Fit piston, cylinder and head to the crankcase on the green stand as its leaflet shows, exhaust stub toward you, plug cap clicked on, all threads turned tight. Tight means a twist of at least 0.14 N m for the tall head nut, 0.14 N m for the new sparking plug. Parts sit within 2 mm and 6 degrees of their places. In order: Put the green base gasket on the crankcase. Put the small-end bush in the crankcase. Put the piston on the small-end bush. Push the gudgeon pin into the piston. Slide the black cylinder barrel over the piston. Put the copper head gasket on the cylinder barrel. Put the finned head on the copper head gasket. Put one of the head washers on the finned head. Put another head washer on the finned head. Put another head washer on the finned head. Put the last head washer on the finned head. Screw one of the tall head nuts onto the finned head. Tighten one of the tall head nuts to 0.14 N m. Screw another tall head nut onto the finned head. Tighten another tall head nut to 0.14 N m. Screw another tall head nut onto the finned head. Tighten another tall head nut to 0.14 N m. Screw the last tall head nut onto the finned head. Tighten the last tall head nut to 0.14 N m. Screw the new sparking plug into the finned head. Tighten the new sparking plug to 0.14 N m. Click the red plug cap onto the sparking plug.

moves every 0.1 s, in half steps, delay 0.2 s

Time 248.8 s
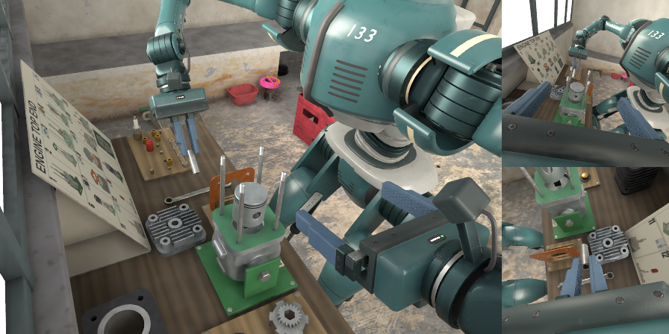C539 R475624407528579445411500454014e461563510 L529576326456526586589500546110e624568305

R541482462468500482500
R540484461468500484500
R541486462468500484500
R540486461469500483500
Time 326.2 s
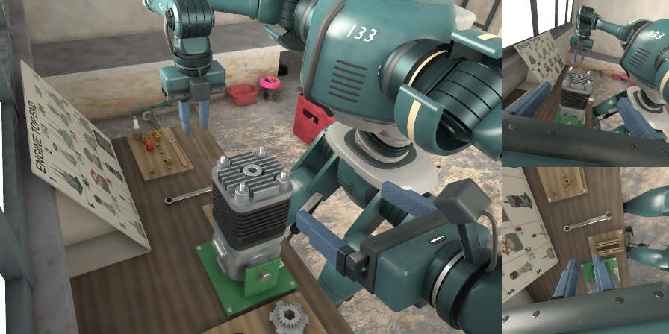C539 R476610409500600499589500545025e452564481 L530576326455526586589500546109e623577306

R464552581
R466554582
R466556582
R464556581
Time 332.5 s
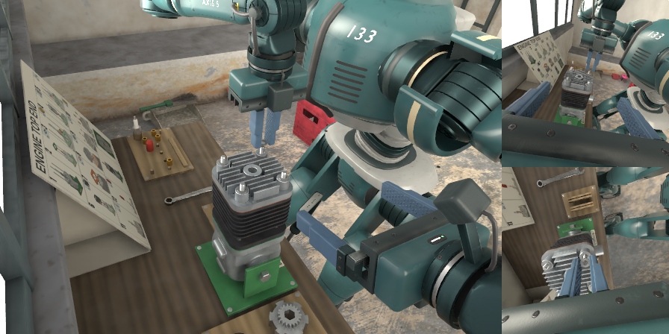C539 R510594377501600501589499546015e462552435 L530576326455526586589500546109e623577306

hold
hold
hold
R500500500500500500510
R500500500500500500506
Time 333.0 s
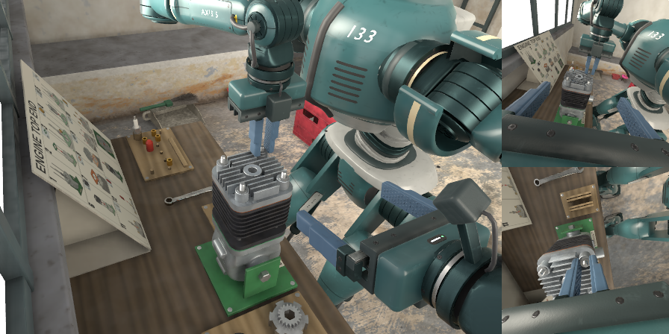C539 R510598377501600501589499546015e462554435 L530576326455526586589500546109e623577306

hold
hold
R499490501
R493472507500502500500
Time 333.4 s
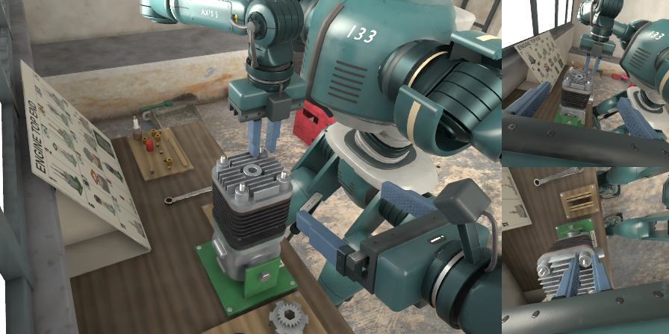C539 R510598377501600501589499546021e462554435 L530576326455526586589500546109e623577306

R477474525500508500505e487480530
R456496549500514500500
R442524566500518500500
R436544572500520500500
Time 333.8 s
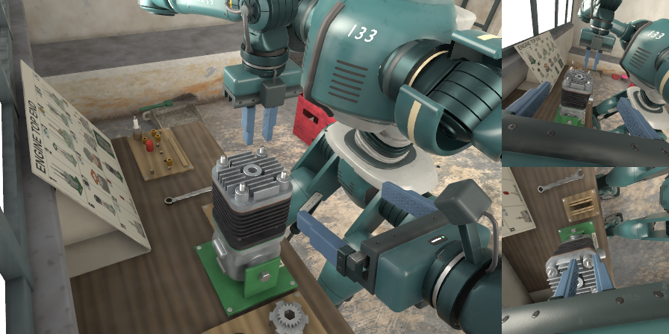C539 R507593382501600501591499542026e460552438 L530576326455526586589500546109e623577306

R436552572501520501500
R439556572501520501500
R442560569500520500500
R440562568500520500500
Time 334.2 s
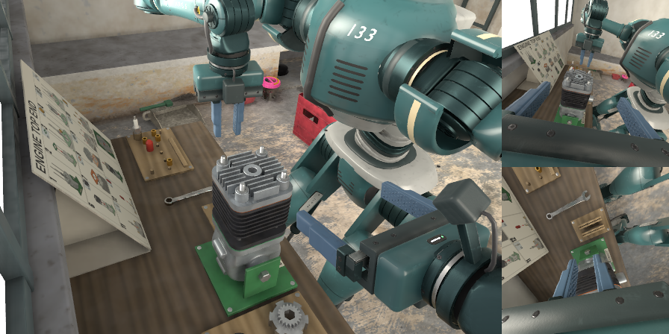C539 R493603397501600500596499528026e453558458 L530576326455526586589500546109e623576306

R440562568501520501500
R442562566501520501500
R443564568501520501500e517524593
R442566566501520501500e522522591
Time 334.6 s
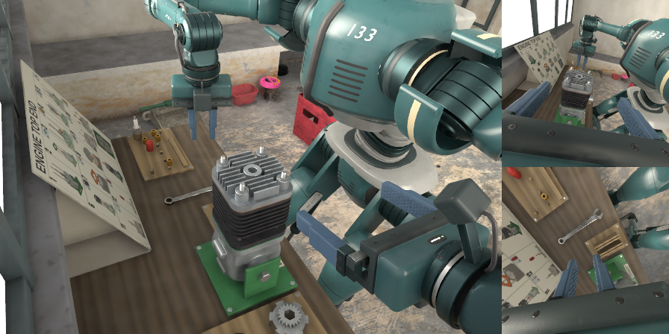C539 R479617413501600500599499513026e452566480 L530576326455526586589500546109e623576306

R443566565500516500500e528522582
R443568565500510500500e531518576
R446568562500506500500e531516565
R449568559e530514555
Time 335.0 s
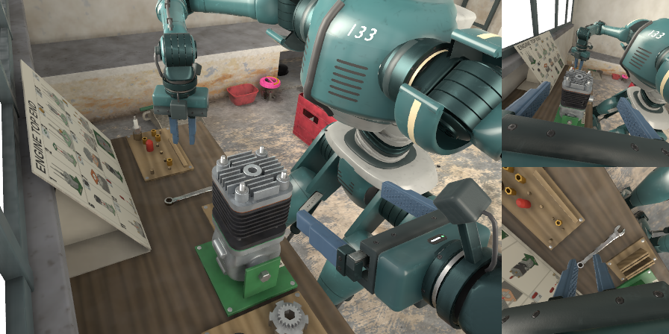C539 R467632428501600500600499499026e457572500 L530576326455526586589500546109e623576306

R457562551e524514538
R469550537e515508524
R482532521
R491514508
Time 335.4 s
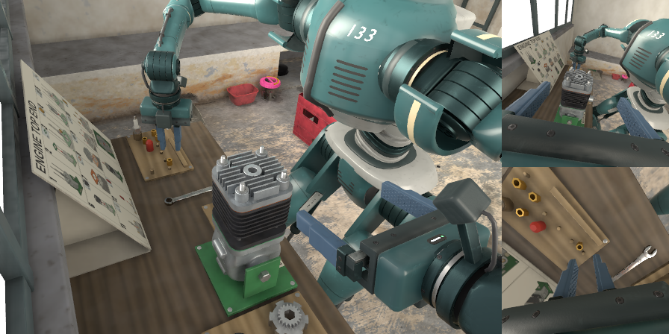C539 R456646440501600500600499497026e464575513 L530576326455526586589500546109e623577306

hold
hold
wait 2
R501516499500498500497
R503534500500496500497
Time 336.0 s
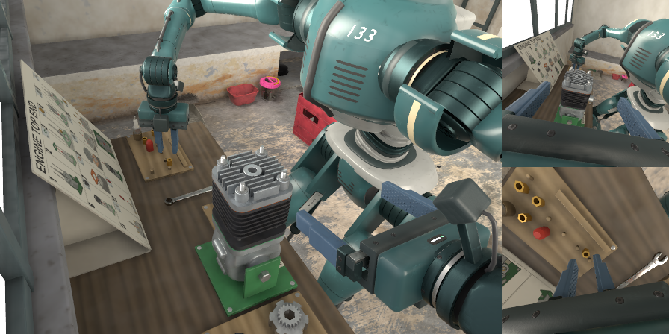C539 R454649442500600500600500497026e465576514 L530576326455526586589500546109e623577306

R503538500
R500532500
R501520501
R500506500
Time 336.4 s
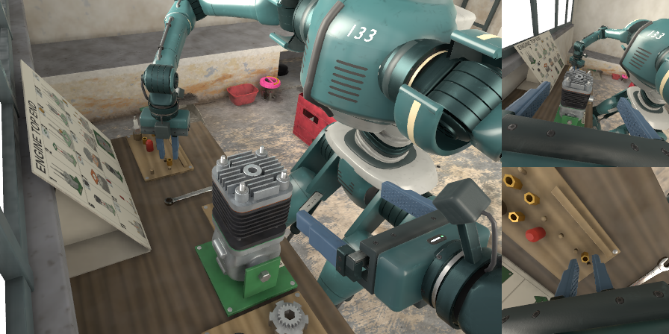C539 R455655441500600500600500499023e464578513 L530576326455526586589500546109e623577306

hold
R500500500500500500486
hold
hold
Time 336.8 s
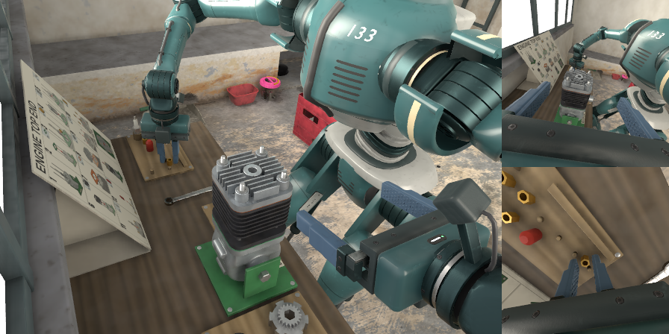C539 R455657441500600500600500499023e464579513 L530576326455526586589500546109e623577306

hold
hold
R500500500500500500497
R500500500500500500497
R500500500500500500497
R500500500500500500505
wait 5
R501478499500498500500
R503458497500494500500
R509450489500482500500
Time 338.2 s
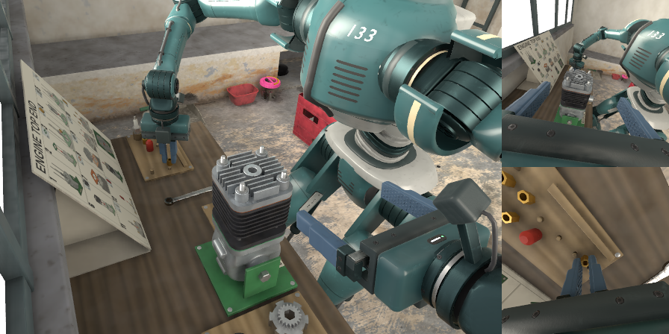C539 R455658441500600500600500499013e464579513 L530576326455526586589500546109e623577306

R514448480500470500500
R518450473500464500500
R524454470501464499500
R527456468501464499500
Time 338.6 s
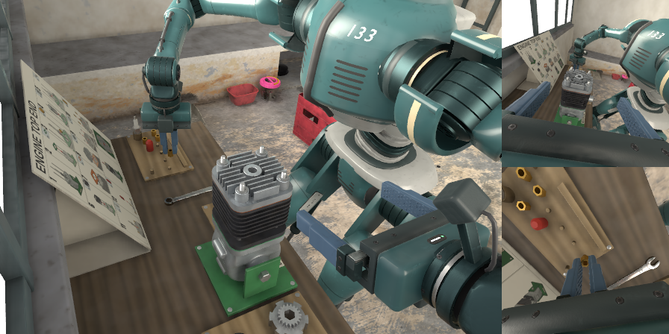C539 R457647439500600500599500513013e464576513 L530576326455526586589500546109e623577306

R526458466500464500500
R527460465500464500500e480480463
R527460465500464500500e482482462
R527460465500464500500e483484463
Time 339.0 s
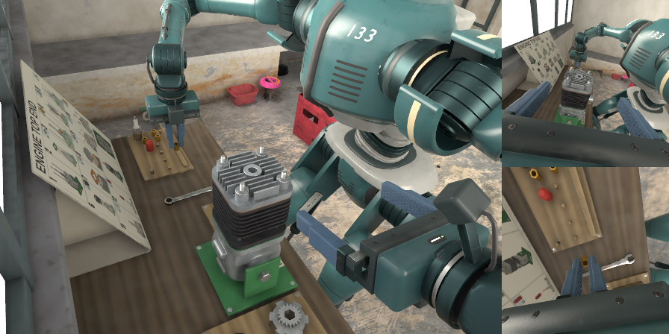C539 R462637432500600500592500540013e460574507 L530576326455526586589500546109e623577306

R530462465500464500500
R530462462500464500500
R530460462499464499500
R528462463500464497500
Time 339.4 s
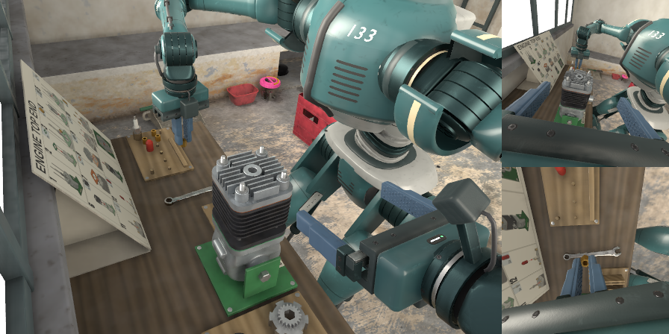C539 R469628424499600500577500564013e456570498 L530576326455526586589500546109e623577306

R530464462501464499500
R530464462500464500500
R530464462500464500500
R530464462500464500500
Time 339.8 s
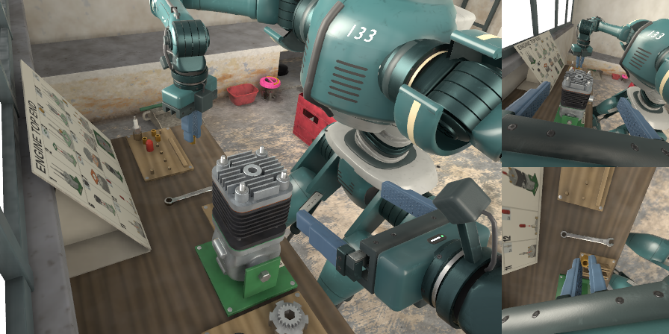C539 R475619416500600501556500583013e453566487 L530576326455526586589500546109e623577306

R531464460500464500500
R531464460499464499500
R531466460499464499500
R531466460500464500500
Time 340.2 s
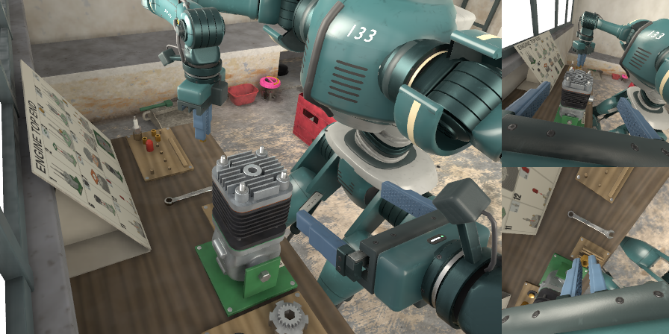C539 R482611407499600501531500595013e451562475 L530576326455526586589500546109e623577306

R531466460500466500500
R531468460500466500500
R531468460499464501500
R533468459500462500500e513474451
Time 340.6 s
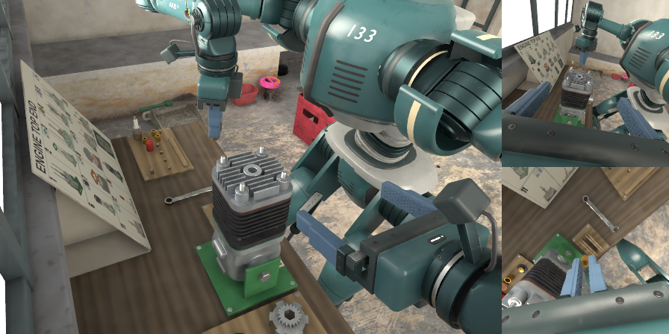C539 R489604398499600501503499600013e452558463 L530576326455526586589500546109e623577306

R533468459499464499500e517476449
R533470459499464499500
R533470459500464500500
R534470458500464500500e524476451
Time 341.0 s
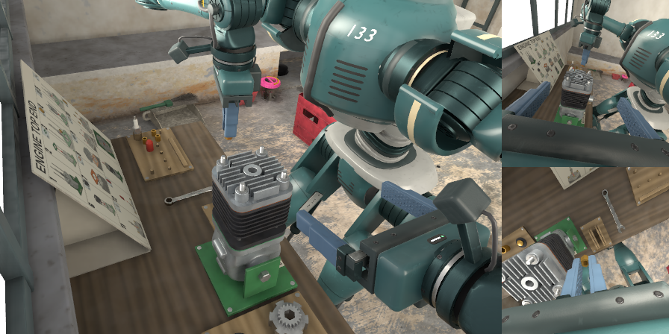C539 R497596389499600500475500597013e455553451 L530576326455526586589500546109e623576306

R534472458500464500500e528460458
R534474458500464500500e530462459
R535476456499464499500
R537478455497464500500
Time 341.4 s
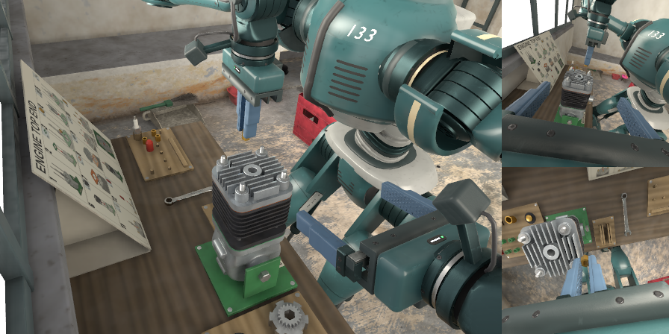C539 R504590380499600500449499586013e460548440 L530576326455526586589500546109e623577306

R537482455497464500500
R537488455500464500500
R535498456500466500500e537484460
R528516466500468500500e528482475
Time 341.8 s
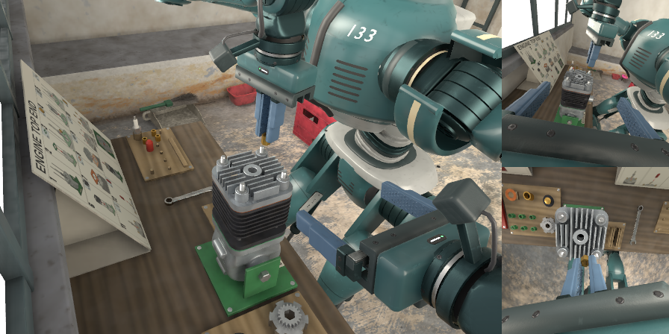C539 R512585370499600499427500569013e467544429 L530576326455526586589500546109e623577306

R520528477499472499500e514500483
R509522489499482499500
R501508496
hold
